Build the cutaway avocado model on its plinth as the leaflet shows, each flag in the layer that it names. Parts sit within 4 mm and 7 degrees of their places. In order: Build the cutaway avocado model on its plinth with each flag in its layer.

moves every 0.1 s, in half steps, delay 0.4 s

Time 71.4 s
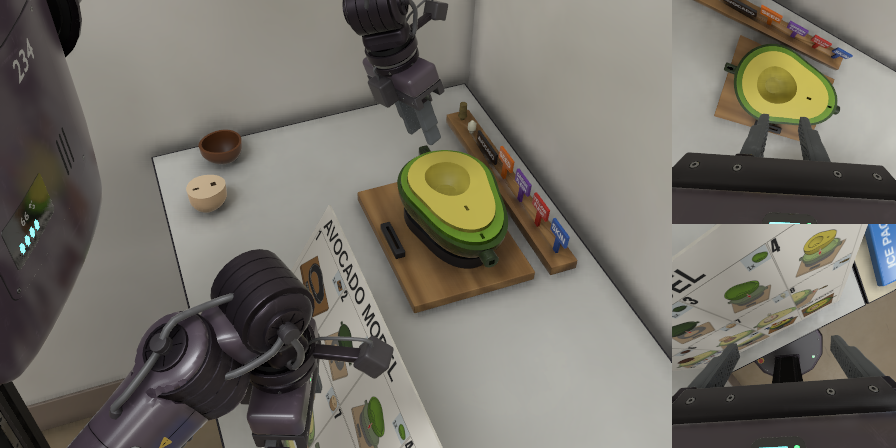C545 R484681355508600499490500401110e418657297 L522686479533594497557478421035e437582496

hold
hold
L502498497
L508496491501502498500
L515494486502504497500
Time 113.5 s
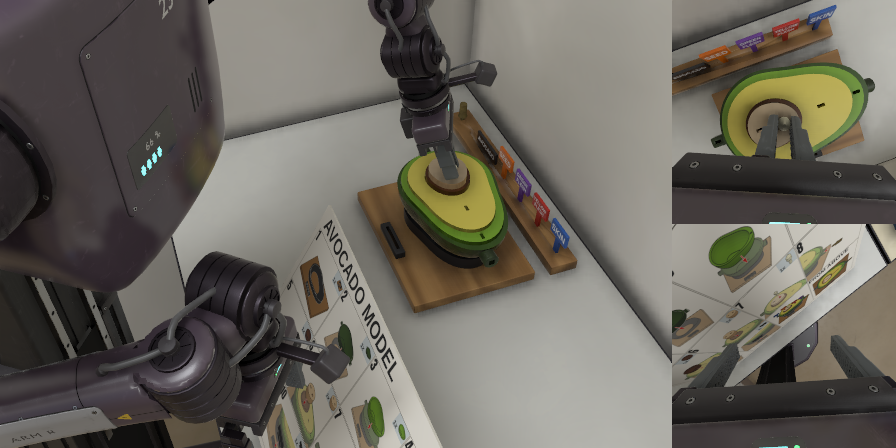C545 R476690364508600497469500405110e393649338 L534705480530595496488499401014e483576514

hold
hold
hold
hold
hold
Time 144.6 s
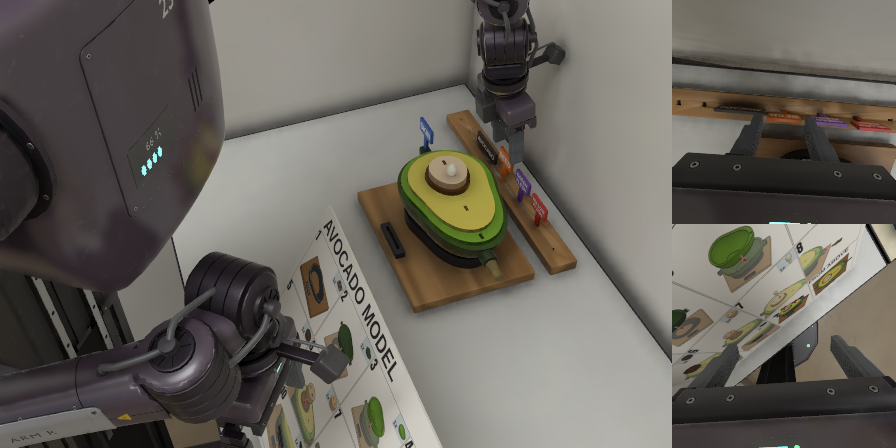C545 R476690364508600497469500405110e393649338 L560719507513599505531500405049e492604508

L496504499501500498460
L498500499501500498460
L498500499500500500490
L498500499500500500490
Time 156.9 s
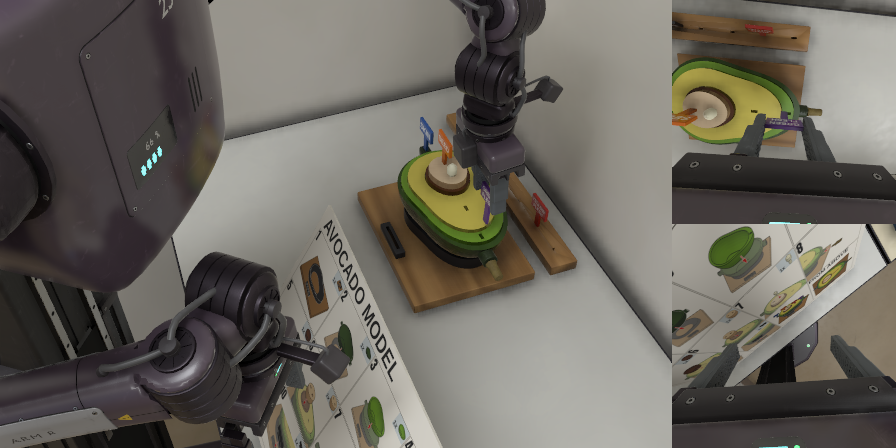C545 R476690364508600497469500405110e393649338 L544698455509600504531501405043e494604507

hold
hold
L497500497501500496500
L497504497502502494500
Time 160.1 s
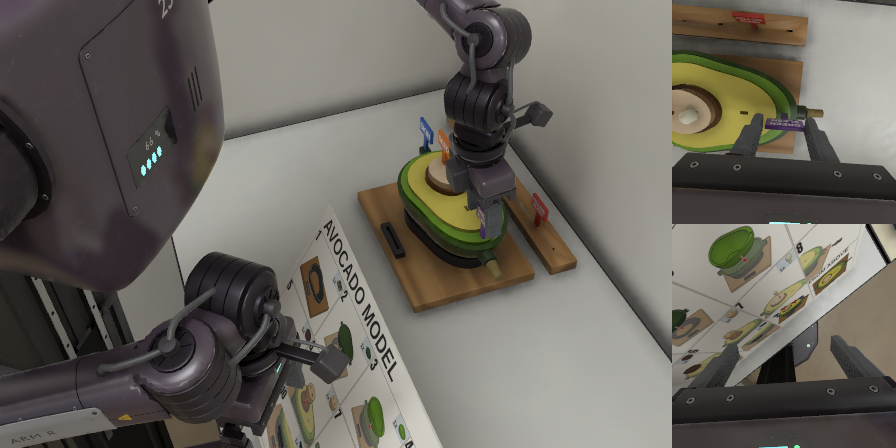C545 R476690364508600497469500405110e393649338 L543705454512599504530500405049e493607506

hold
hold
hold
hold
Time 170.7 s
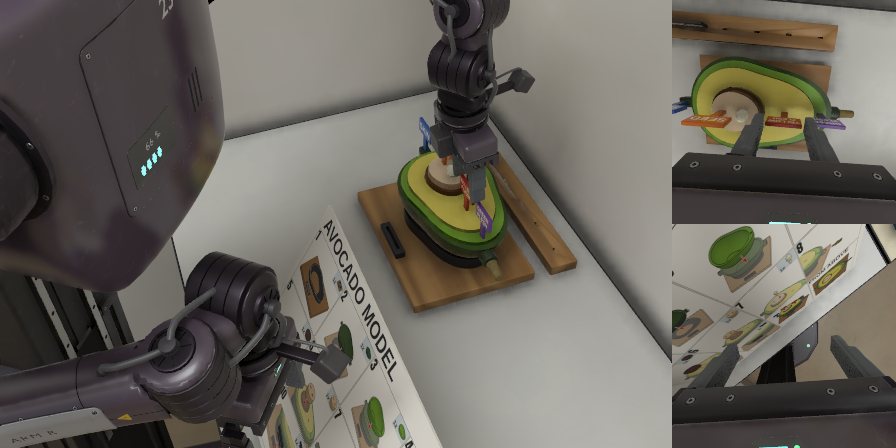C545 R476690364508600497469500405110e393649338 L539700467512599506531502405048e490591511

hold
hold
hold
hold
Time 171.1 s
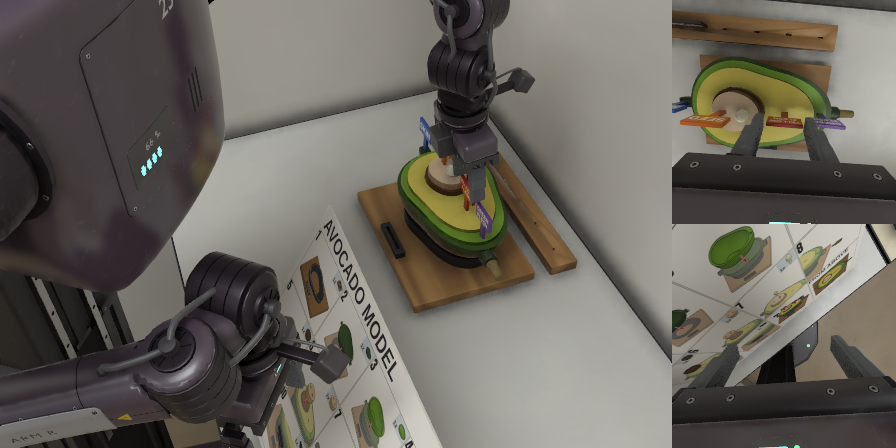C545 R476690364508600497469500405110e393649338 L539700467512599506531502405048e490591511

hold
hold
L498486499
L498474499
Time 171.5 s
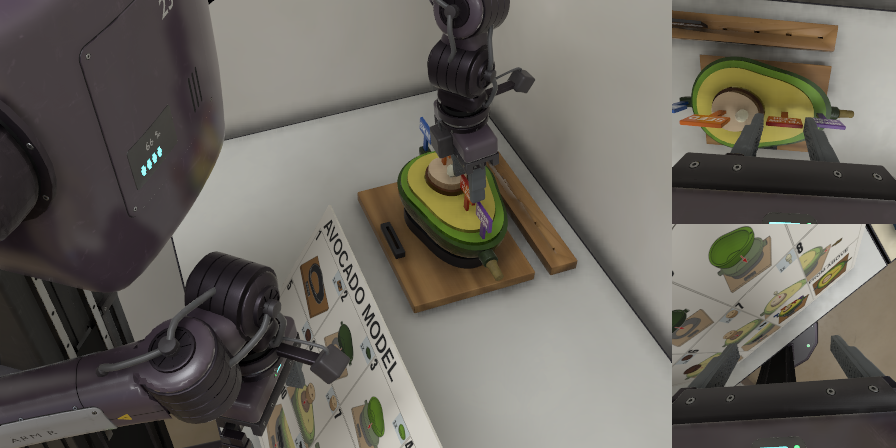C545 R476690364508600497469500405110e393649338 L539700467512599506531502405048e490591511

L498466499
L498466499500500500534
L511472512
L524486529
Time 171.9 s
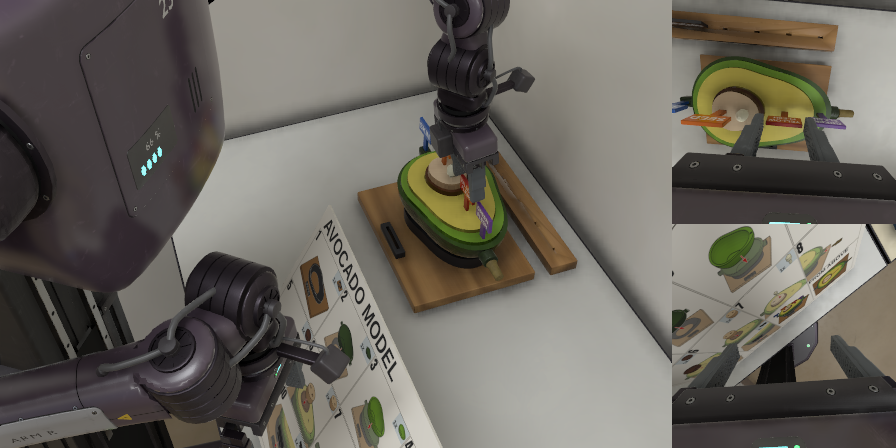C545 R476690364508600497469500405110e393649338 L539698467512599506530502405048e490589512

L536508550
L542528567
L540540579497500501500
L535544582
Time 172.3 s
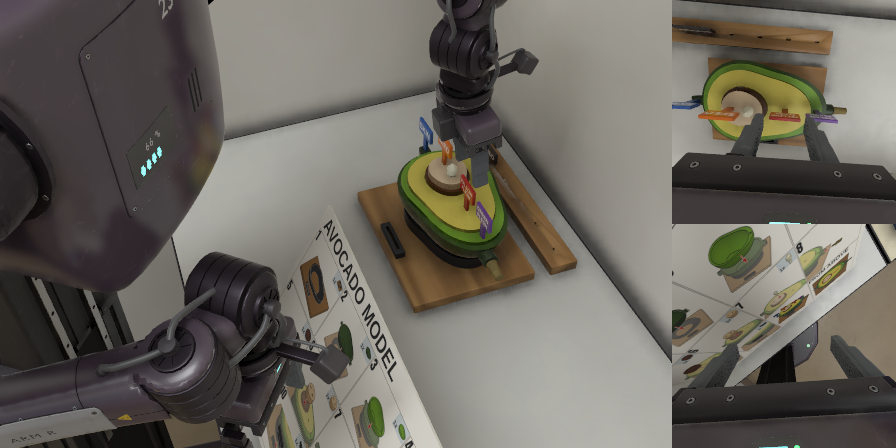C545 R475690364508600497469500405110e393649338 L541692469513599506530502405048e489585512

L528544584
L522544584500500500500
L515544586
L510546586497500501500
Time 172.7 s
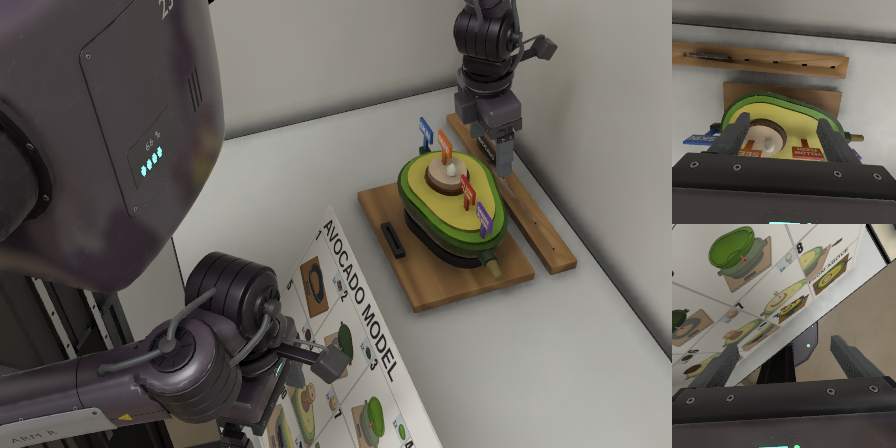C545 R476690364508600497469500405110e393649338 L550699485512599505531501405082e490587512

L506546587
L499544582
L496536562
L495528540500500500500
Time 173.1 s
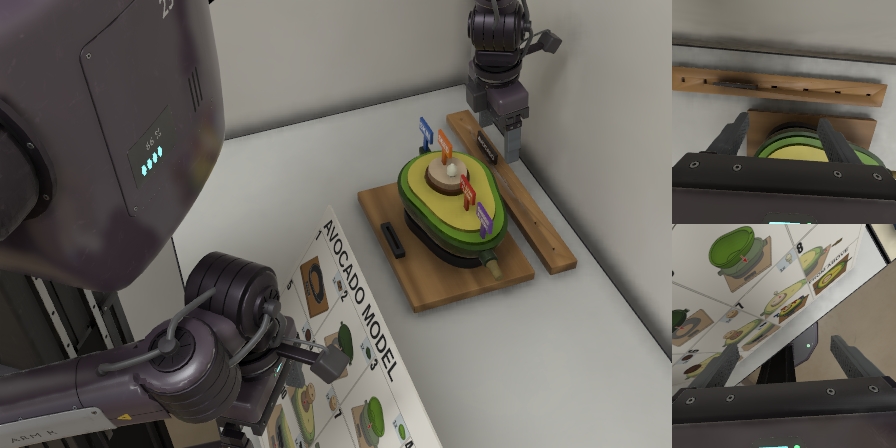C545 R476690364508600497469500405110e393649338 L555710504511599504530501405082e490595511

L495518521
L496510507
L498504499
hold
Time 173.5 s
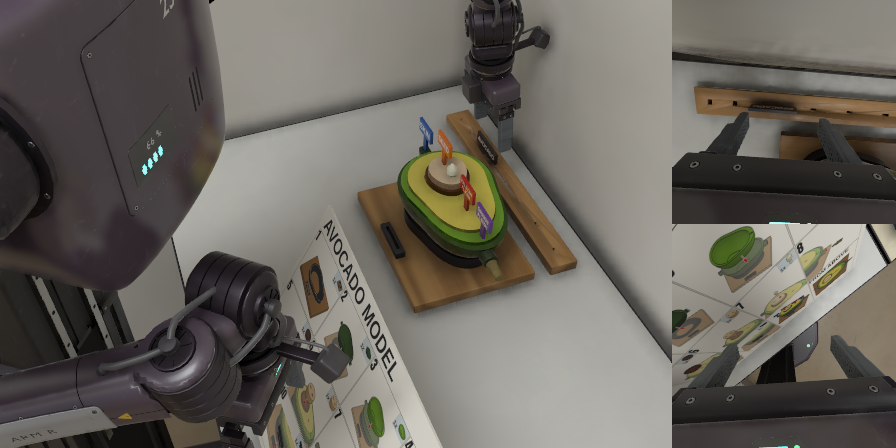C545 R476690364508600497469500405110e392649338 L555719520510599503530500405082e491603508

hold
L498508499500498500500
L498518499
L497524497
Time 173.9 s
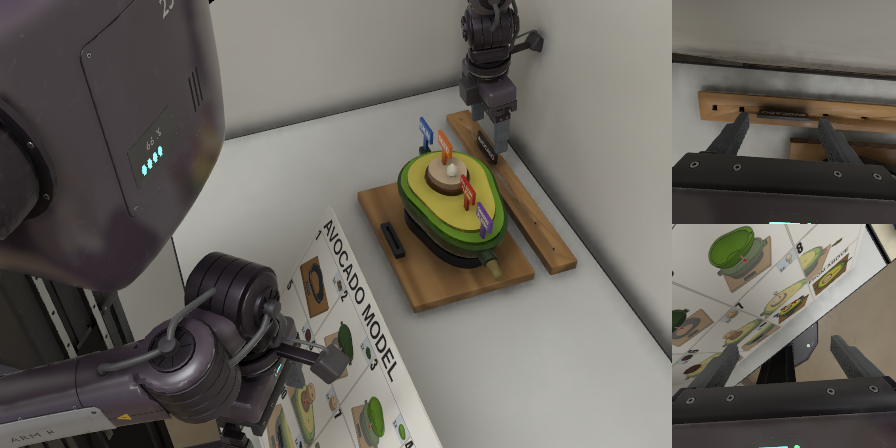C545 R476690364508600497469500405110e392649338 L555722522510599503530500405082e491605508

L496526499
L496522499
L498514499500500500460
L498508499500500500460
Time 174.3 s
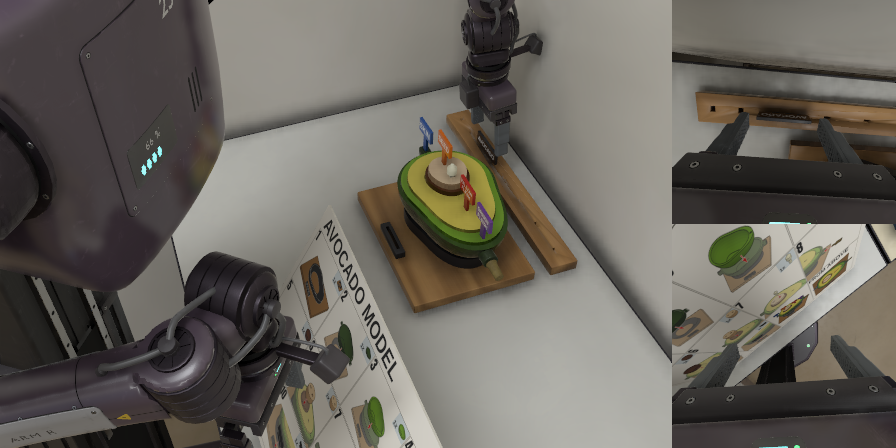C545 R476690364508600497469500405110e393649338 L555726522510599503531500405082e492609506

L496502499500500500460
hold
L498498499501500498460
L498498499501500498490
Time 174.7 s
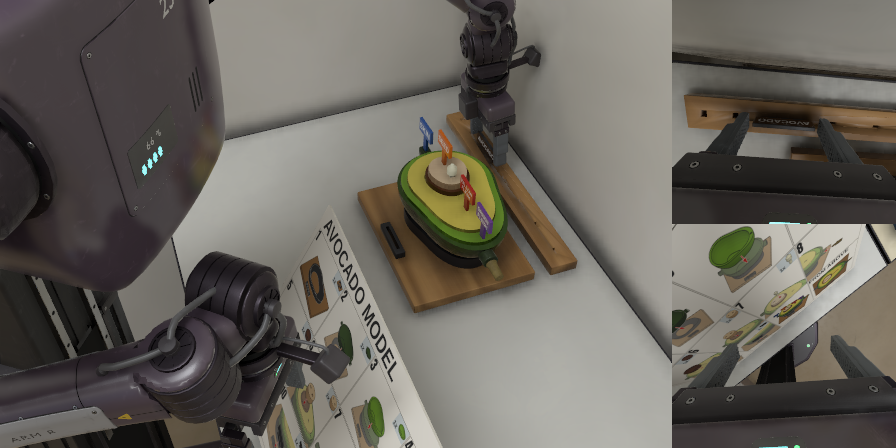C545 R476690364508600497469500405110e393649338 L555730522510599503531500405082e493612504

L496498499502500501490
L496498499502500501490
L498498499500500500500
hold
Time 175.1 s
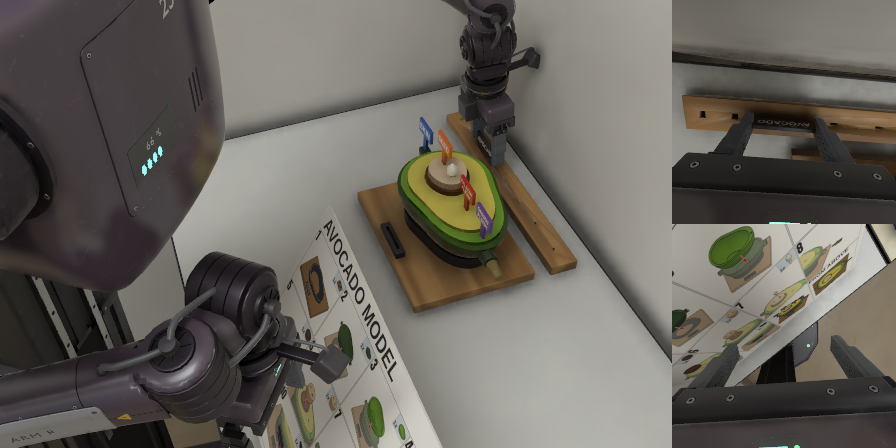C545 R476690364508600497469500405110e392649338 L555730522510599503531499405071e493612504

hold
hold
hold
L496490499
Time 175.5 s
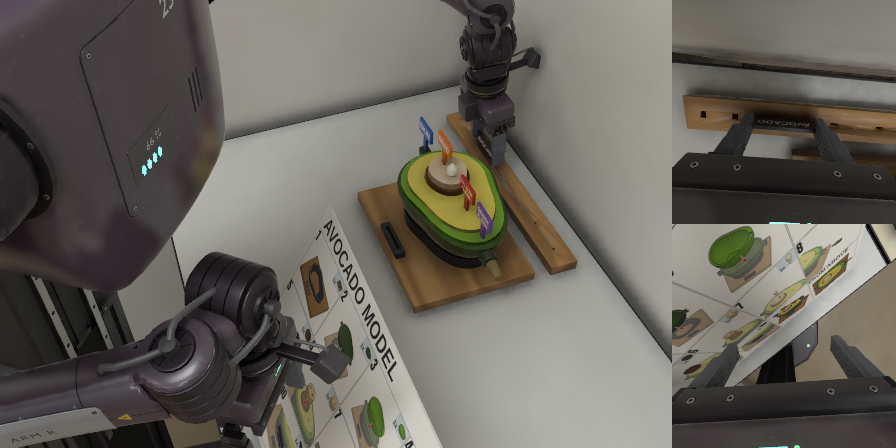C545 R476690364508600497469500405110e393649338 L555730522510599503531500405071e493612504

L496480499
L496476499
L496472499
L487458495
L472440495
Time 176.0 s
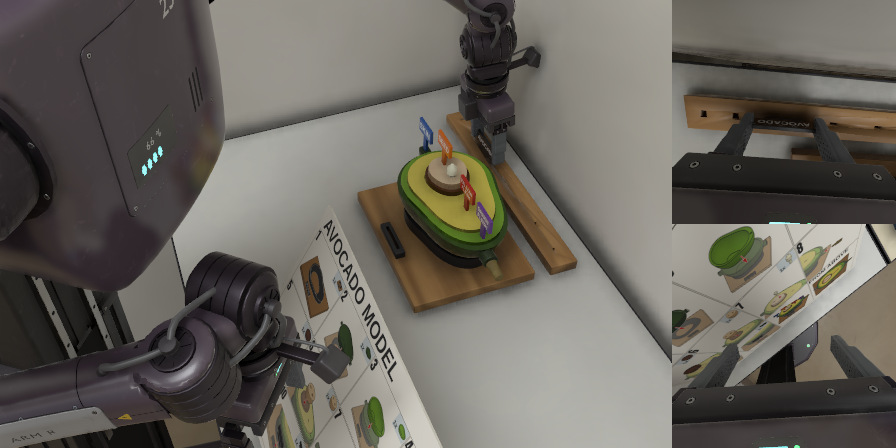C545 R476690364508600497469500405110e393649338 L555728522510599503531500405071e492611505

L453424488
L441414480
L433414473e501358503
L431418466
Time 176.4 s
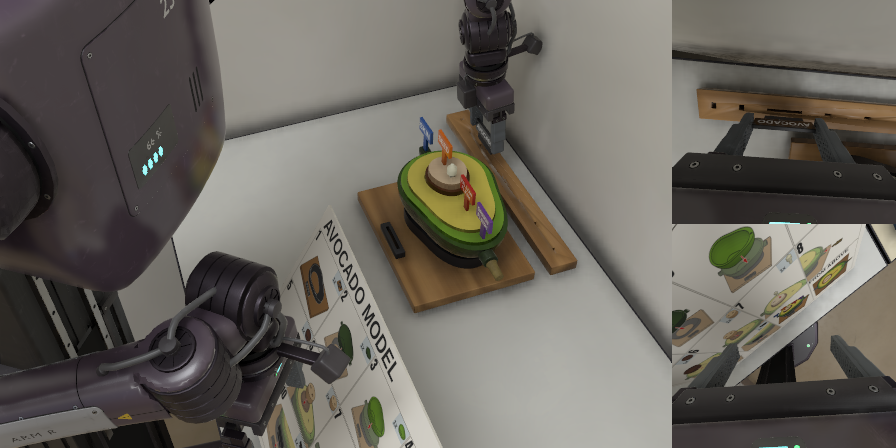C545 R476690364508600497469500405110e393649338 L552720522510599504531500405071e489600510

L429422461
L425430453
L427442443
L428456433
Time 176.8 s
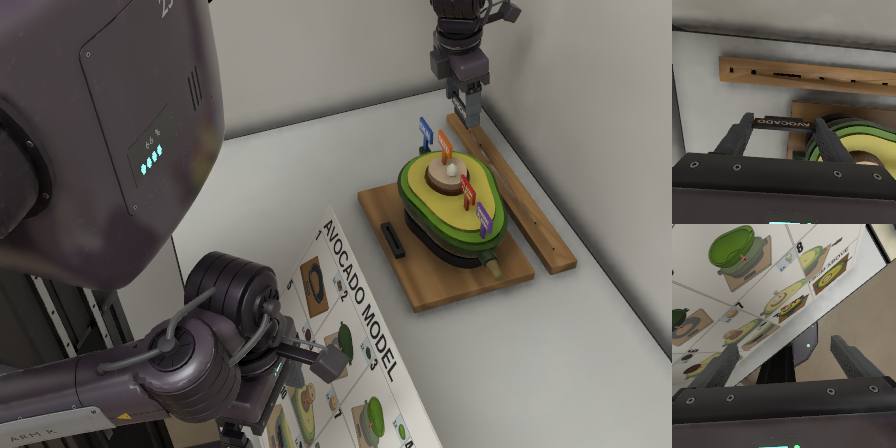C545 R475690364508600497469500405110e392649338 L539701516510599504531500405071e489570511

L433480420
L441504412
L454532412
L466554414
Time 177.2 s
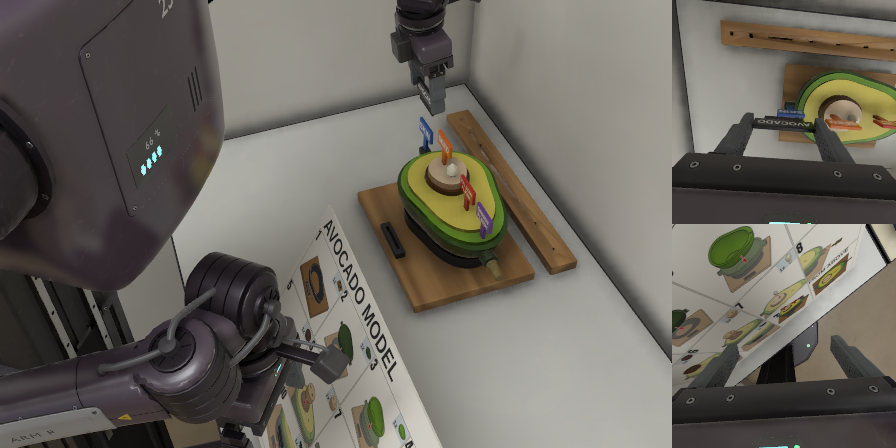C545 R475690364508600497469500405110e393649338 L523688504510599504531500405071e485550506

L478570423
L488578430
L493582440
L497578453
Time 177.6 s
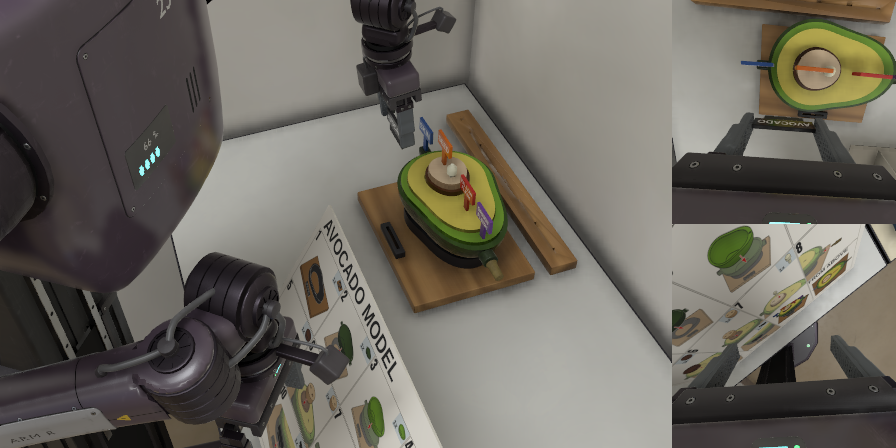C545 R475690364508600497469500405110e393649338 L513695485510599503531500405071e486557509

L498562468
L498542480
L499526491
L499516497
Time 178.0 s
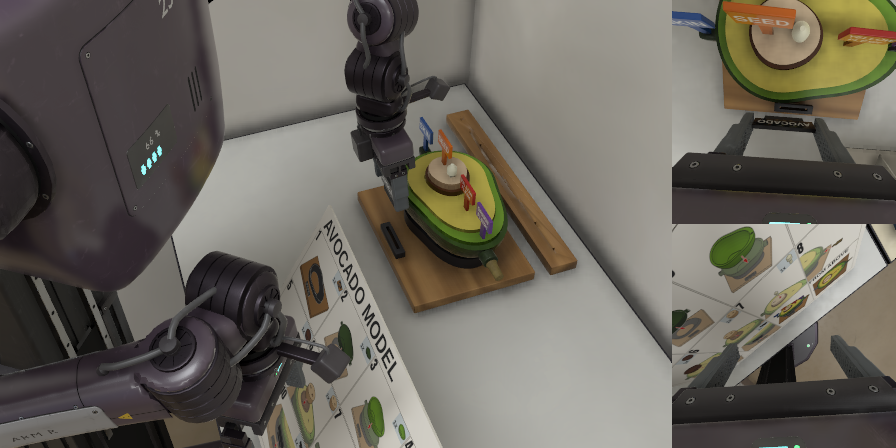C545 R476690364508600497469500405110e393649338 L511713472510599503531500405071e488582513

L498508499
L498502499
L498500499
L499500497
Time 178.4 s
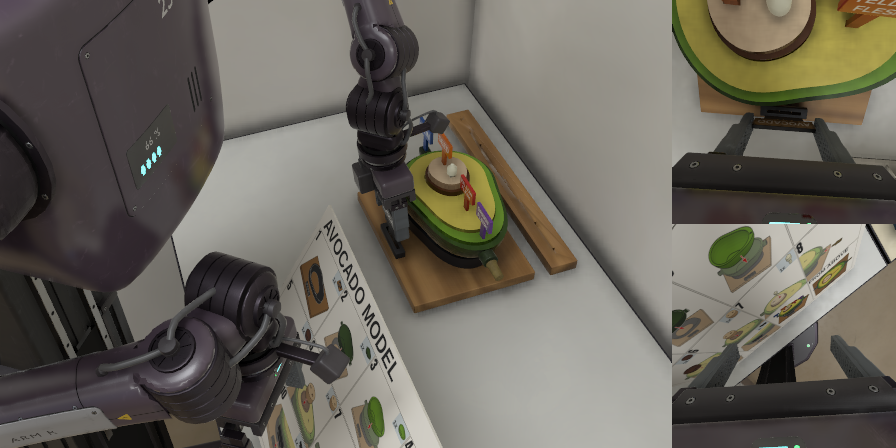C545 R476690364508600497469500405110e393649338 L511720470510599503531500405071e488591512

hold
hold
hold
L500504500
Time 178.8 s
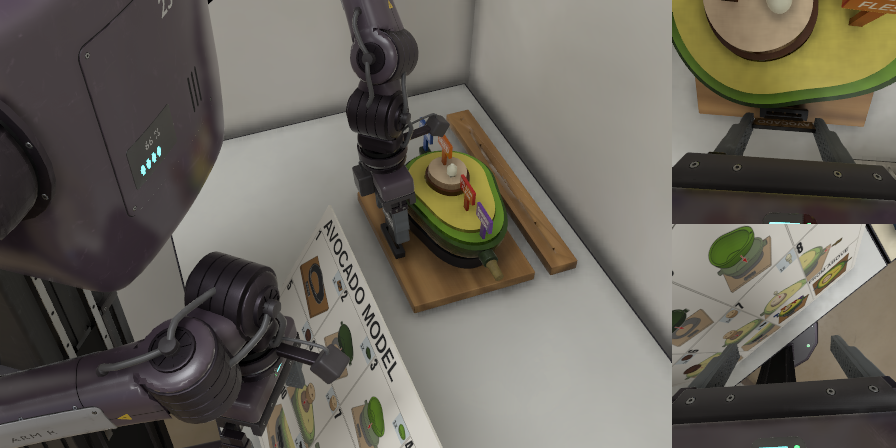C545 R476690364508600497469500405110e393649338 L511721470510599503531500405071e487591512

L500508500
L500508500501500498500
L498508499
L496508499
L498508499
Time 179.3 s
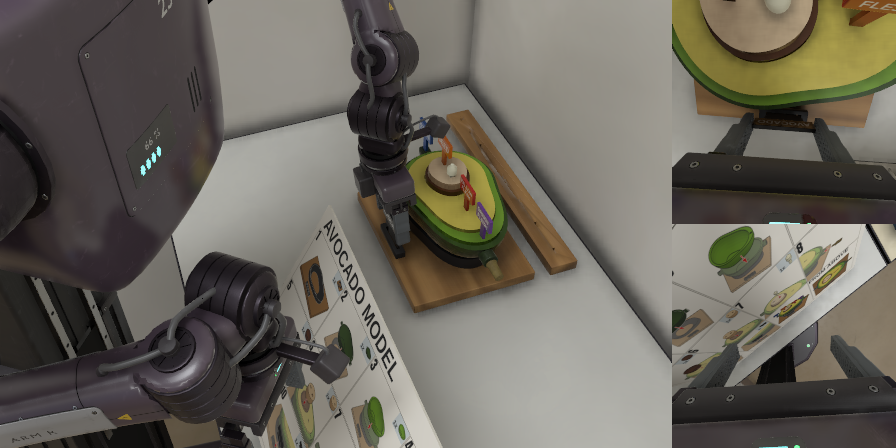C545 R476690364508600497469500405110e393649338 L512722470510599503531500405071e487593512

L498506499
L498504499
L498502499
hold
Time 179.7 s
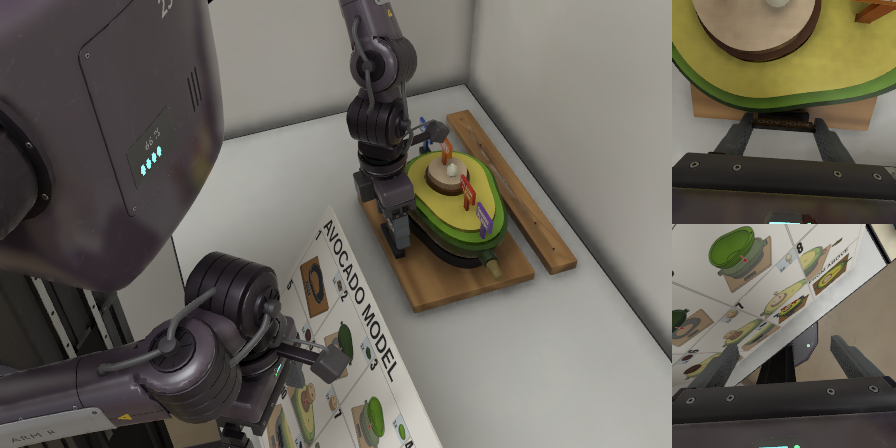C545 R476690364508600497469500405110e393649338 L512724470510599503531500405071e487594512

hold
L499506497
L499512497
L498508499
L498502499500500500510
